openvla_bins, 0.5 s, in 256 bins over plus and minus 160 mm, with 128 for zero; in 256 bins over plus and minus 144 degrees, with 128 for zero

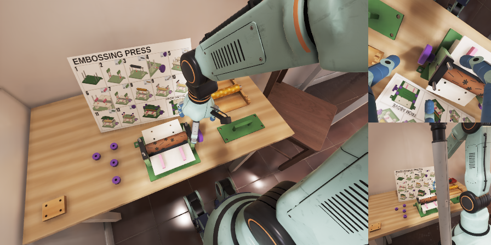R 41 4 574, 1 50 87, -93 32 -18, 105, tips 0 -61 147, 53 31 147, -53 30 146. Base. Head -22 60. Camera 641, 0 -50 -87

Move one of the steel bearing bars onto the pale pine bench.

127 136 141 128 128 128 190 128 128 128 128 128 128 128 128 128 128 128 128 128 128
